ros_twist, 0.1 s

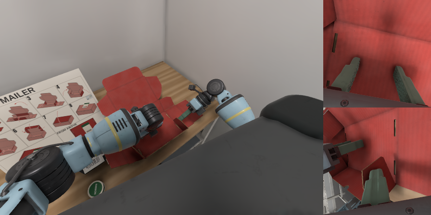R 434 -269 66, 3 73 -68, 32 -65 -69, 0. L 457 -102 17, 25 5 -97, 19 -98 0, 59. Base. Head -25 52. Camera 143 -31 614, 56 -26 -79, -42 -91 0

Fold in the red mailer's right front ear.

right_twist: {linear: {x: 0.014, y: -0.106, z: -0.004}, angular: {x: 0.00, y: 0.00, z: 0.00}}
right_gripper: {position: 0.000}
left_twist: {linear: {x: 0.000, y: 0.000, z: 0.000}, angular: {x: 0.00, y: 0.00, z: 0.00}}
left_gripper: {position: 0.060}
cmd_vel: {linear: {x: 0.000, y: 0.000}, angular: {z: 0.00}}
head: {pan: 0.00, tilt: 0.00}
